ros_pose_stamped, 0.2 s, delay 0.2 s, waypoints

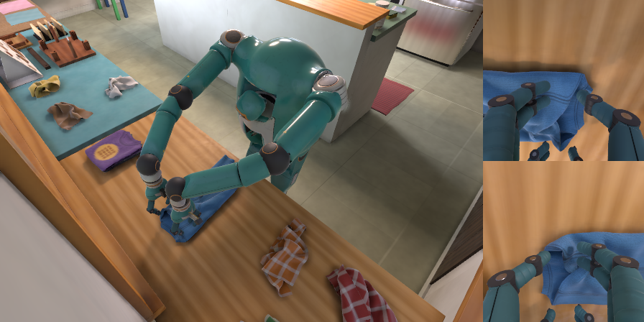R 589 -27 831, 1 5 -100, -99 -13 -2, 36, tips 0 -27 146, 12 26 147, -12 26 147. L 576 102 833, 1 -3 -100, 99 12 0, 36, tips 0 27 145, 12 -26 147, -12 -26 147. Base. Camera 789 613 1761, -46 -48 -74, -72 69 0
right_pose: {position: {x: 0.5890, y: -0.0268, z: 0.8307}, orientation: {x: -0.752, y: 0.659, z: 0.010, w: 0.023}}
right_gripper: {position: 0.0356}
right_thumb: {thumb_x: 0.0000, thumb_y: -0.0266, thumb_z: 0.1459}
right_index: {index_x: 0.0115, index_y: 0.0262, index_z: 0.1468}
right_middle: {middle_x: -0.0115, middle_y: 0.0260, middle_z: 0.1468}
left_pose: {position: {x: 0.5759, y: 0.1018, z: 0.8330}, orientation: {x: 0.664, y: 0.748, z: -0.010, w: 0.013}}
left_gripper: {position: 0.0357}
left_thumb: {thumb_x: 0.0000, thumb_y: 0.0270, thumb_z: 0.1455}
left_index: {index_x: 0.0115, index_y: -0.0260, index_z: 0.1467}
left_middle: {middle_x: -0.0115, middle_y: -0.0256, middle_z: 0.1465}
base: {forward: 0.0000, left: 0.0000, turn_left: 0.000}

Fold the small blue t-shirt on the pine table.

right_pose: {position: {x: 0.5880, y: -0.0248, z: 0.8227}, orientation: {x: -0.752, y: 0.658, z: 0.010, w: 0.023}}
right_gripper: {position: 0.0354}
right_thumb: {thumb_x: 0.0000, thumb_y: -0.0267, thumb_z: 0.1458}
right_index: {index_x: 0.0115, index_y: 0.0263, index_z: 0.1468}
right_middle: {middle_x: -0.0115, middle_y: 0.0261, middle_z: 0.1468}
left_pose: {position: {x: 0.5761, y: 0.1027, z: 0.8247}, orientation: {x: 0.663, y: 0.748, z: -0.010, w: 0.013}}
left_gripper: {position: 0.0356}
left_thumb: {thumb_x: 0.0000, thumb_y: 0.0269, thumb_z: 0.1455}
left_index: {index_x: 0.0115, index_y: -0.0266, index_z: 0.1466}
left_middle: {middle_x: -0.0115, middle_y: -0.0253, middle_z: 0.1464}
base: {forward: -0.0006, left: -0.0001, turn_left: 0.000}
